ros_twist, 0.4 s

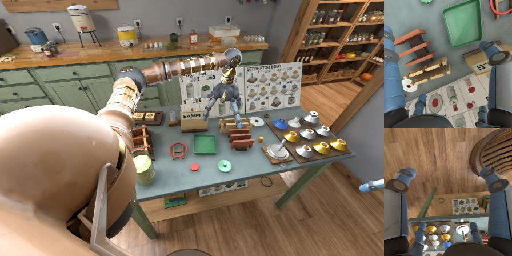R 584 -345 231, 0 0 -100, 0 100 0, 195, tips 0 -110 179, 109 0 179, 0 109 179, -109 0 179. L 733 326 155, -1 0 -100, -90 43 1, 195, tips 0 108 179, 146 0 158, 0 -108 179, -146 0 158. Base. Head 37 44. Camera 103 50 687, 57 44 -70, 61 -79 0

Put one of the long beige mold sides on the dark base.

right_twist: {linear: {x: 0.000, y: -0.002, z: -0.001}, angular: {x: 0.00, y: 0.00, z: 0.00}}
right_gripper: {position: 0.195}
right_thumb: {thumb_x: 0.000, thumb_y: 0.000, thumb_z: 0.000}
right_index: {index_x: 0.000, index_y: 0.000, index_z: 0.000}
right_middle: {middle_x: 0.000, middle_y: 0.000, middle_z: 0.000}
right_ring: {ring_x: 0.000, ring_y: 0.000, ring_z: 0.000}
left_twist: {linear: {x: 0.139, y: -0.102, z: -0.074}, angular: {x: 0.00, y: 0.01, z: -0.58}}
left_gripper: {position: 0.195}
left_thumb: {thumb_x: 0.000, thumb_y: 0.000, thumb_z: 0.000}
left_index: {index_x: 0.000, index_y: 0.000, index_z: 0.000}
left_middle: {middle_x: 0.000, middle_y: 0.000, middle_z: 0.000}
left_ring: {ring_x: 0.000, ring_y: 0.000, ring_z: 0.000}
cmd_vel: {linear: {x: 0.000, y: 0.000}, angular: {z: 0.000}}
head: {pan: 0.00, tilt: 0.00}
